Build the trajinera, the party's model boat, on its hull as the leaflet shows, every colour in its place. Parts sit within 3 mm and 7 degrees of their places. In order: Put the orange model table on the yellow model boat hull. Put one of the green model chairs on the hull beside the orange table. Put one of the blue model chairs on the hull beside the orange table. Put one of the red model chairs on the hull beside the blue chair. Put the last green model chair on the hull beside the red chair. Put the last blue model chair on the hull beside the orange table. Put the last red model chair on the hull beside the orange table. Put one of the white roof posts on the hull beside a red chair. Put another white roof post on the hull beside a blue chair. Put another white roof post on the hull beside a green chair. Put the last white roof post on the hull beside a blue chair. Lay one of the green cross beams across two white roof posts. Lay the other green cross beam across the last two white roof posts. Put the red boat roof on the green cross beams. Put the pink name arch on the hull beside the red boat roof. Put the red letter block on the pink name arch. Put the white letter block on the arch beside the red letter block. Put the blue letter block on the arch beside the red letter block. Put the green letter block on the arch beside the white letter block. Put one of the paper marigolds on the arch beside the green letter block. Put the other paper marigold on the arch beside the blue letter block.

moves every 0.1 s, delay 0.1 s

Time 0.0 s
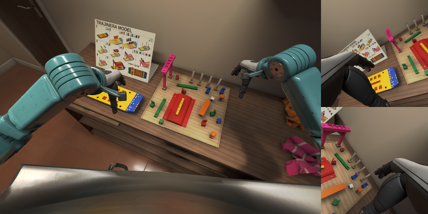C558 R577605346500600500508500600096t515488623i521606624m504606625e606583260 L463595325500600500492500400096t515512623i521394624m504394625e400582282 E504558

hold
E500490
E500465
E500436
E500418
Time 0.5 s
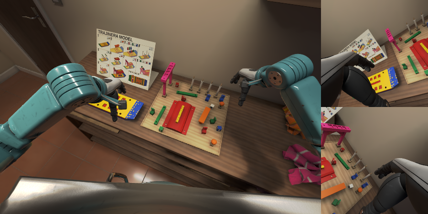C554 R577607344500600500508500600096t515488623i521606624m504606625e606585259 L463597323500600500492500400096t515512623i521394624m504394625e400584280 E504553

E500420
E500443
hold
hold
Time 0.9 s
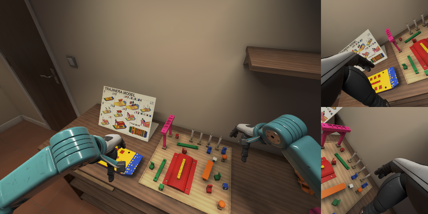C536 R578613339500600500508500600096t515488623i521606624m504606625e606591254 L464603319500600500492500400096t515512623i521394624m504394625e400590276 E504535

hold
hold
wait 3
B503503503
B509511508
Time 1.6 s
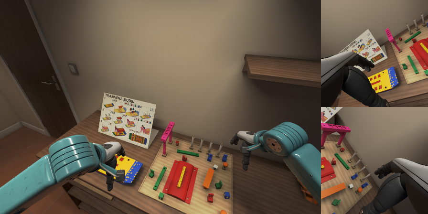C534 R578614339500600500508500600096t515488623i521606624m504606625e606591254 L464604318500600500492500400096t515512623i521394624m504394625e400591276 E504534

B517520515
B524529522
B529536527
B534542531
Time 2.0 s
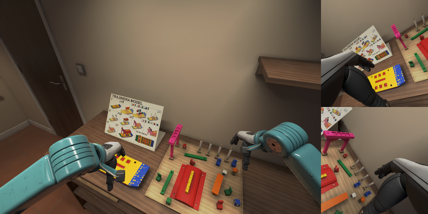C534 R577614339500600500508500600096t515488623i521606624m504606625e606592254 L463604318500600500492500400096t515512623i521394624m504394625e400591276 E504534

B538546535
B539549537
B540550538
B539549537
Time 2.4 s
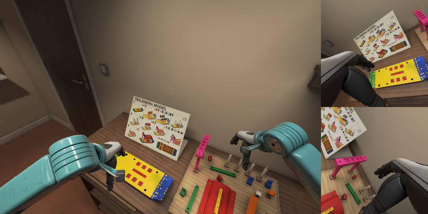C534 R577614339500600500508500600096t515488623i521606624m504606625e606591254 L463604318500600500492500400096t515512623i521394624m504394625e400591275 E504534

B537547535
B534542532
B530536528
B524529523
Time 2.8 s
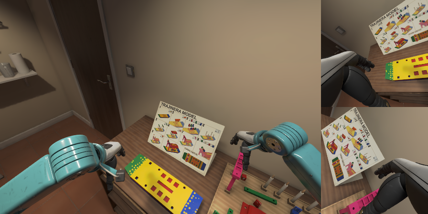C534 R578614339500600500508500600096t515488623i521606624m504606625e606591254 L464604318500600500492500400096t515512623i521394624m504394625e400591275 E504534

B517521516
B510512509
hold
hold
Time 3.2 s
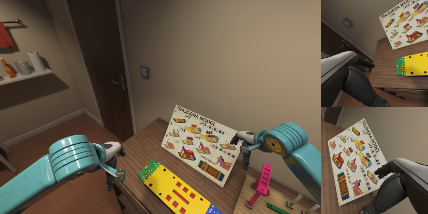C534 R578614339500600500508500600096t515488623i521606624m504606625e607591253 L464604318500600500492500400096t515512623i521394624m504394625e401591275 E504534

hold
hold
hold
hold
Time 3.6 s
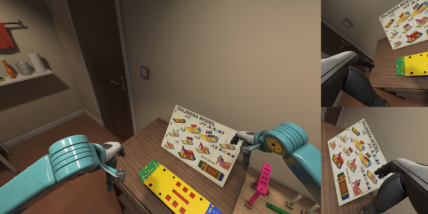C534 R578614339500600500508500600096t515488623i521606624m504606625e606592254 L463604318500600500492500400096t515512623i521394624m504394625e400591276 E504534

hold
hold
R500504500e499505500 L500504500e504508498
R500511500e497514500 L500512500e509522495
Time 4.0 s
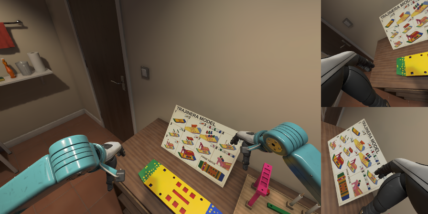C534 R578614339500600500508500600096t515488623i521606624m504606625e606592254 L464604318500600500492500400096t515512623i521394624m504394625e400591276 E504534

R500520500e496523500 L500519500e512533493
R500523500e497526501 L500522500e513537493
R500521500e497525502 L500521500e514536495
R500514500e497520502 L500514500e514529496
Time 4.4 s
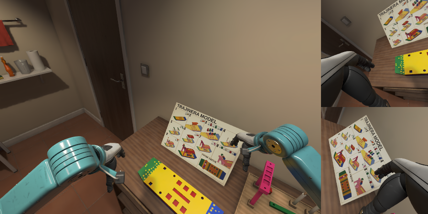C534 R578615338500600500508500600096t515488623i521606624m504606625e605593253 L463605318500600500492500400096t515512623i521394624m504394625e404596272 E504534

Re497510501 Le512517497
R500500500
hold
hold
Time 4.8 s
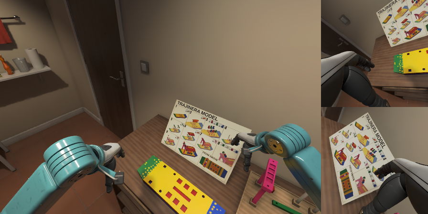C534 R578613338500600500508500600096t515488623i521606624m504606625e604594253 L463603317500600500492500400096t515512623i521394624m504394625e409600270 E504534

hold
hold
E491512
E472538
E450570
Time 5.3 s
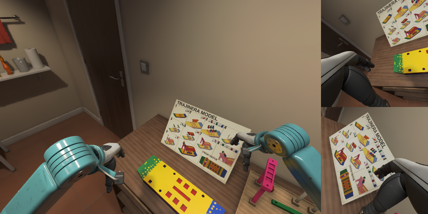C535 R577614338500600500507500600096t515488623i521606624m504606625e604594254 L463603317500600500493500400096t515512623i521394624m504394625e408600269 E503535

E434592
E432595
E445576
hold
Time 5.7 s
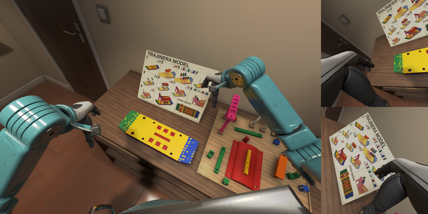C554 R547607359500600500483500598096t515488623i521606624m504606625e594587283 L442596310500600500517500402096t515512623i521394624m504394625e401593251 E489554

hold
hold
hold
hold
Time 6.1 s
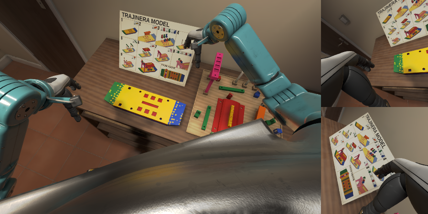C563 R533604367500600500472500596096t515488623i521606624m504606625e588584297 L434594306500600500528500404096t515512623i521394624m504394625e399590243 E483563

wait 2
R512492498500497500500t500504501i500496501m500496500 L491502497500504498500
R526486495500494500500t500510501i500490501m500490500 L481504494501508496500
R541489491500491500500t500511501i500488501m500488500 L471506491502512494500
R550495488500488500500t500512500i500488500m500488500 L466507489501514493500
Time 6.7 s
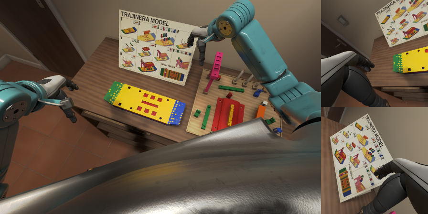C563 R538601366500600500468500595094t515492624i521601625m504602625e592582295 L430595305503600500523499403096t515512623i521394624m504394625e396589237 E483563

R555498487500487500500t500512500i500489500m500488500 L464507489501515492500
R555499486500487500500t500512500i500489500m500488500 L464507490501515492500
R554499484500487500500t500513500i500489500m500488500e535480464 L463507490500515492500e486482463
R554498481500487500500t500504500i500499500m500499500e526485464 L463507490500515492500e490484473
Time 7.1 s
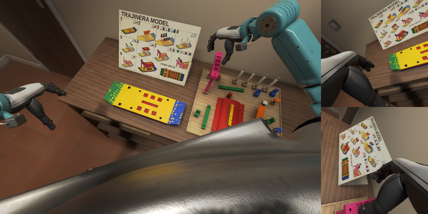C563 R559600360500600500451500587064t515507624i521586626m504587625e611574283 L416598301514599500502500400096t515512623i521394624m504394625e385582217 E483563

R553499479500487500500t501517498i500491499m500496499e518492465 L464507490499515492500e491486481
R552499476500487500500t500501500i500496500m500496500 L466507490499514492500e492489490
R550500473500487500500t500502500m500495500 L472505492499512493500e495493497
R548500470500488500500t500501500i500498500m500499500 L479503495499509495500
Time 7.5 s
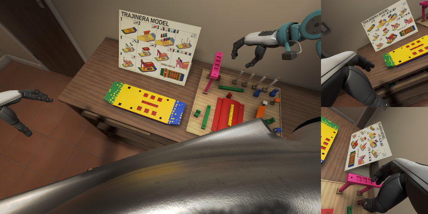C563 R581599351499600502435498576043t516520624i521577625m504580625e619570268 L401600297525597495480500402096t515512623i521394624m504394625e381576208 E483563

R546501466499488500500t500499500i501500500m500498500 L489502497500505498500
R544503463499489499500i500501500 L497501499500502500500
R541511463499489499500i500501500
R537520465499490500500
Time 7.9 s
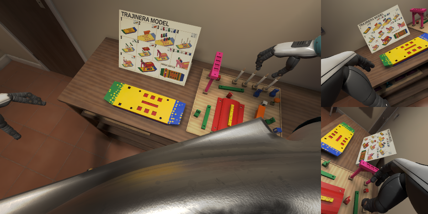C563 R601599338498600502423497564044t515518624i522576625m504577625e620571256 L395601295529595492472501404096t515512623i521394624m504394625e380575208 E483563

R531531470499491500500
R526539475499493500500 L500500500
R520544481499495500500
R515547486499496499500
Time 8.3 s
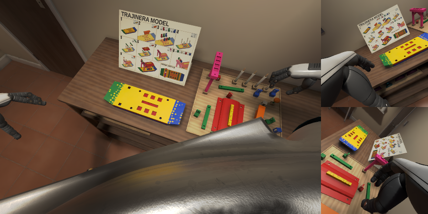C563 R614610325498600502415497553045t515517624i521577625m504577625e617574248 L395601295528596492472500404096t515512623i521394624m504394625e380575208 E483563

R510548490499497499500
R507548493
R505548495500499500500
R503546497500499500500
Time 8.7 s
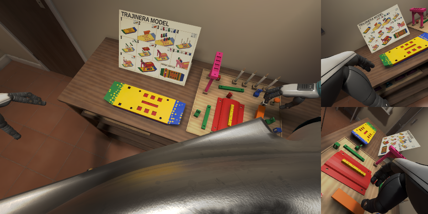C563 R619630320498600501413498550045t515517624i521577625m504577625e614579247 L395601295528596492472500404096t515512623i521394624m504394625e380575208 E483563

R501539498500499499500
R500530499
R500516499
R500506500
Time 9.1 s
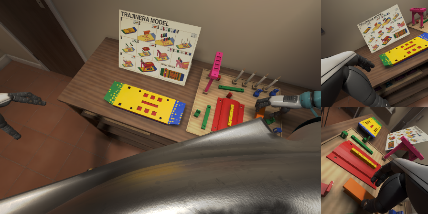C563 R620647319498600501413498548045t515517624i521577625m504577625e611583250 L395601295528596492472500404096t515512623i521394624m504394625e380575208 E483563

hold
hold
hold
R501511500
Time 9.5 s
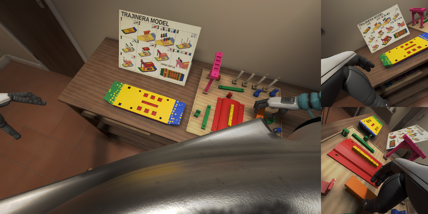C563 R620648319498600501413498549045t515517624i521577625m504577625e610583251 L395601295528596492472500404096t515512623i521394624m504394625e380575208 E483563

R501520500
R501516500
hold
hold
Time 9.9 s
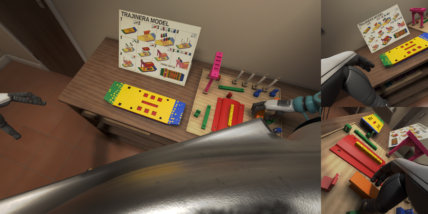C563 R620654319498600501413498549045t515517624i521577625m504577625e609584253 L395601295528596492472500404096t515512623i521394624m504394625e380575208 E483563

hold
R500500500t500505500i500495500m500495500
hold
Ri500495500m500495500
Rt500504500i500495500m500495500
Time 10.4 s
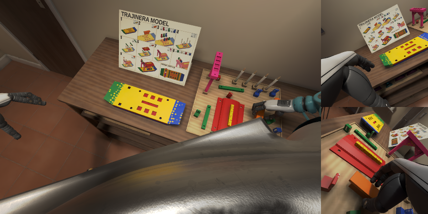C563 R620654319498600501413498549038t515520624i521573625m504573625e609584253 L395601295528596492472500404096t515512623i521394624m504394625e380575208 E483563

Ri500495500m500495500
Rt500503500i500495500m500495500
Rt500504500i500495500m500495500
Ri500495500m500495500
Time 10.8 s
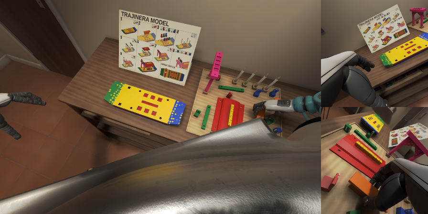C563 R620654319498600501413498549029t516523624i521568625m504567625e609584253 L395601295528596492472500404096t515512623i521394624m504394625e380575208 E483563

Rt500502500i500498500m500499500
Rt500509498i500495498m500498499
Rt501517496i499491497m500496498
Rt501519495i499489497m500495498
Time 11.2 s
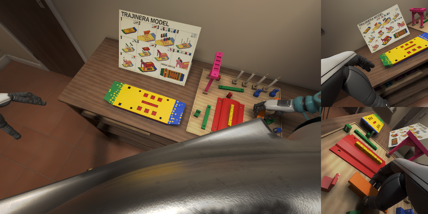C563 R620654319498600501413498549027t516524625i521565626m504566626e609584253 L395601295528596492472500404096t515512623i521394624m504394625e380575208 E483563

R498492501t501519495i499488497m500493498
R495477502500502500500
R484469506500505500500
R468473511500509500500i500488496
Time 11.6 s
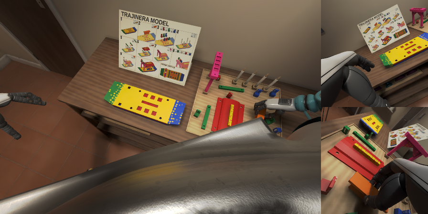C563 R619650319498600501413498550025t515525624i521565626m504565625e610584251 L395601295528596492472500404096t515512623i521394624m504394625e380575208 E483563

R455483515500513501500
R449491516500515501500
R447495517500516501500
R447497516500517500500
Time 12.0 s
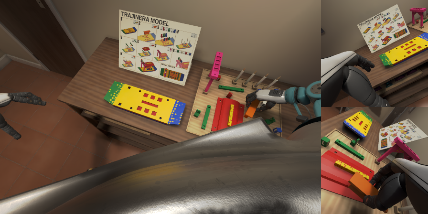C563 R603642325499600501423498563025t515525624i521565625m504565626e606587244 L395601295528596492472500404096t515512623i521394624m504394625e380575208 E483563

R446497515500517500500
R446497514501516501500
R446497513501516501500e465522501
R446497511500516501500e458523502
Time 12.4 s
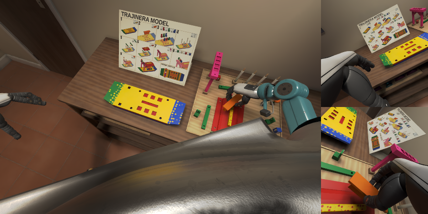C563 R580640332499600502440498580025t515525624i521565625m504565626e596594243 L395601295528596492472500404096t515512623i521394624m504394625e380575208 E483563

R446497510500517500500
R446497509500517500500e458516505
R445496508500517500500e469511507
R446496507500517500500e477507510
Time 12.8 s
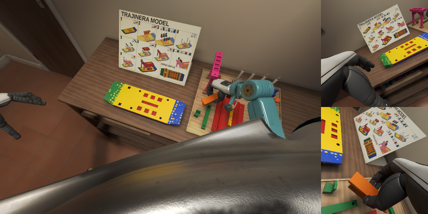C563 R558639336499600502461498592025t515525624i521565625m504565626e578603244 L395601295528596492472500404096t515512623i521394624m504394625e380575208 E483563

R446497506500517500500e477506513
R445497505500517500500e475506516
R445497503501517500500e474505519
R445497502501517500500e473503522
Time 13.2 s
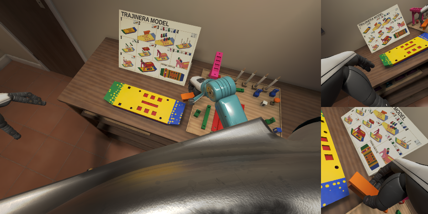C563 R534638339500600502484498599025t515525624i521565625m504565626e567606250 L395601295528596492472500404096t515512623i521394624m504394625e380575208 E483563

R445497501500517501500e471501526
R445496500500517501500e470499529
R445496498500517500500e468496531
R445497497500517500500e464493532
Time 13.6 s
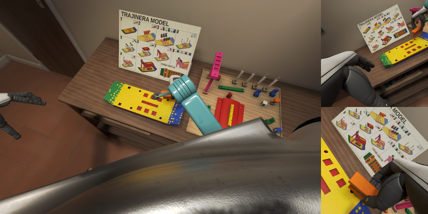C563 R511636340500600502509498600025t515525624i521565625m504565626e555606260 L395601295528596492472500404096t515512623i521394624m504394625e380575208 E483563

R449503497500515500500e466491531
R455514496500513501500e471489529
R468523497500510501500t503519495m500493497e482490523
R484527498e494494516
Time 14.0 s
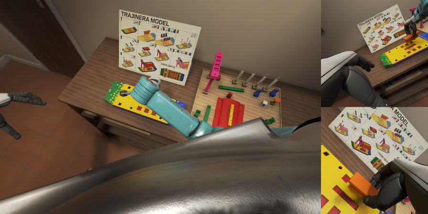C563 R490638339501600502531497595025t515525624i521565625m504565626e542603273 L396601295528596492472500404096t515512623i521394624m504394625e380575208 E483563

R496522500500502501500e501498509
R500511500e502499504
R500502500
hold
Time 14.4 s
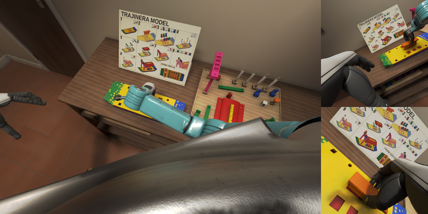C563 R485647339501600503536497593025t516525624i521565625m504565625e540601278 L395601295528596492472500404096t515512623i521394624m504394625e380575208 E483563

hold
R500501501499498500500
R501501502498497501500
R501502502498498501500
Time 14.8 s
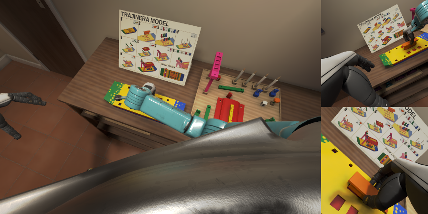C563 R485647339500600502534498594025t516525624i521565625m504565625e541601278 L395601295528596492472500404096t515512623i521394624m504394625e380575208 E483563

R501502501498499501500t500519495
R500503500
R500503500
R500504500
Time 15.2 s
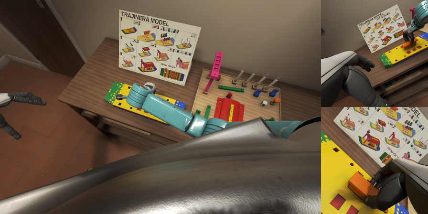C563 R486648339499600499533501594025t515525624i521564625m504565625e542601278 L395601295528596492472500404096t515512623i521394624m504394625e380575208 E483563

R500505500
R500505500
R500505500
hold
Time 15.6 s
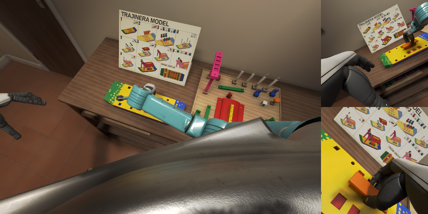C563 R486650339499600499533501594025t515525624i521564625m504565625e541601278 L395601295528596492472500404096t515512623i521394624m504394625e380575208 E483563

hold
Rt501514497i499492498m501495499
Rt500505499i500497499m500498499
Rt500499500i500501500m500501500
Rt500499500i500501500
Rt500498500i500502500m500502500
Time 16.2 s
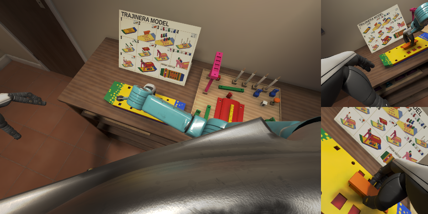C563 R486650339499600500533501594028t515523625i521566625m504566625e541601278 L395601295528596492472500404096t515512623i521394624m504394625e380575208 E483563

Rt500498500i500502500m500502500
Rt500495500i500507500m500507500
Rt500495500i500508500m500508500
Rt500497500i500506500
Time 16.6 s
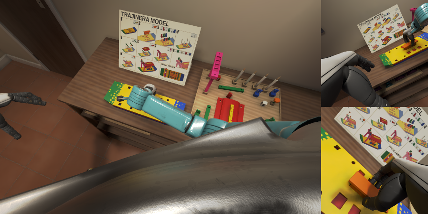C563 R486650339499600499533501594035t515520625i521570625m504570625e541601278 L395601295528596492472500404096t515512623i521394624m504394625e380575208 E483563

hold
hold
R500499500
R501497500
R503488499t500501500
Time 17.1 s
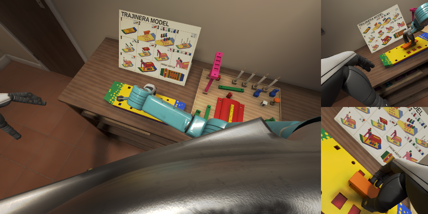C563 R486650339499600499533501594042t515518625i521575625m504575625e541601278 L395601295528596492472500404096t515512623i521394624m504394625e380575208 E483563

R509480498501501500500
R525483495501503499500
R541491492501505499500
R551497489501506499500
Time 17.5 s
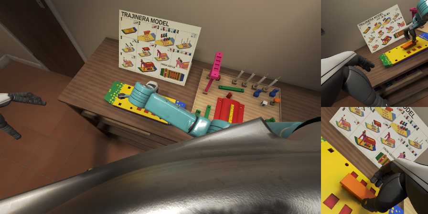C563 R491644338499600501535500594041t515519625i521575625m504575625e546602277 L395601295529596492472500404096t515512623i521394624m504394625e380575208 E483563

R553499489501506499500e543505486
R552501489501506499500
R552501490501506499500
R552501489501506499500
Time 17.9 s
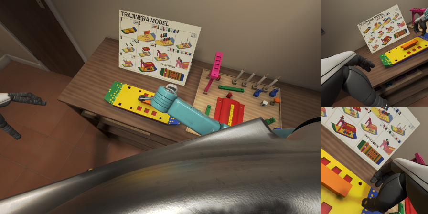C563 R512643333500600502542498591041t515519625i521575625m504575625e563605270 L395601295529596492472500404096t515512623i521394624m504394625e380575208 E483563

R552500489501507499500
R552500489501507499500e540491483
R549502490501506499500e538488485
R538508493500504499500
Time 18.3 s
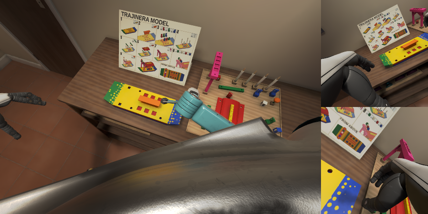C563 R534643329501600504551496586041t515519625i521575625m504575625e580602262 L395601295529596492472500404096t515512623i521394624m504394625e380575208 E483563

R526513495500503499500
R513510497
R505504499
hold
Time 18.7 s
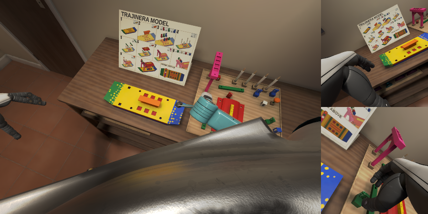C563 R546647326502600504555495584041t515519625i521575625m504575625e589599257 L395601295528596492472500404096t515512623i521394624m504394625e380575208 E483563

hold
hold
R499500500t500505500i500495500m500495500
Rm500490500
Rt500505500i500495500m500495500
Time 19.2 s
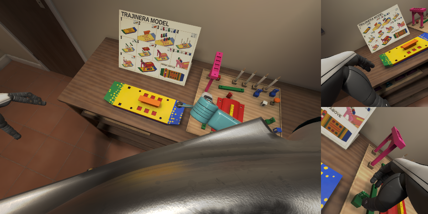C563 R546647326503600504555495584037t515521625i521572625m504573625e589599257 L395601295528596492472500404096t515512623i521394624m504394625e380575208 E483563

Rt500505500i500495500m500495500
Rt500504500i500495500m500497500
Rt500502500i500498500m501500500
Rt500504499i500497499m500498499
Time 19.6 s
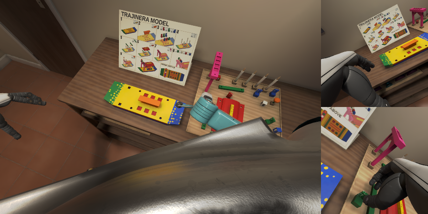C563 R546647326503600504555495584025t515526625i521566625m504566625e589599257 L395601295528596492472500404096t515512623i521394624m504394625e380575208 E483563

Rt500502500i500499500m500499500
Rt500503499i500498500
R499501501t500507498i500496499m500498499
R499504501t500499500i500501500m500501500
R500510500t500498501i500501501m500500501
